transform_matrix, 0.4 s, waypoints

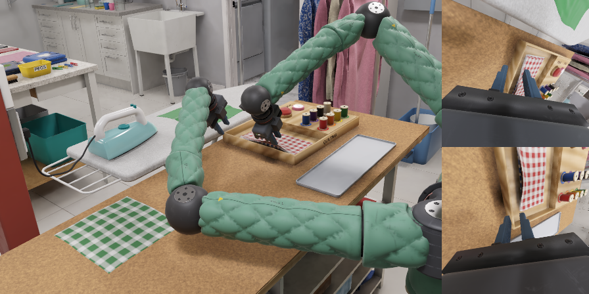R 671 -88 97, 3 -58 -82, 4 -82 58, 19. L 883 -78 97, 2 -57 -82, 3 -82 57, 33. Base. Camera -46 1071 706, 58 -70 -42, -79 -61 -5
right matrix: 0.999 0.035 0.028 0.671 0.045 -0.817 -0.575 -0.088 0.003 0.576 -0.818 0.097; gripper: 0.019
left matrix: 0.999 0.033 0.022 0.883 0.040 -0.819 -0.573 -0.078 -0.001 0.573 -0.819 0.097; gripper: 0.033
base: 0.000 0.000 0.000

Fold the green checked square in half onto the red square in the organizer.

right matrix: 0.913 0.379 0.152 0.690 0.408 -0.844 -0.349 -0.006 -0.004 0.380 -0.925 0.111; gripper: 0.040
left matrix: 0.914 0.374 0.156 0.883 0.406 -0.847 -0.343 0.082 0.004 0.377 -0.926 0.112; gripper: 0.040
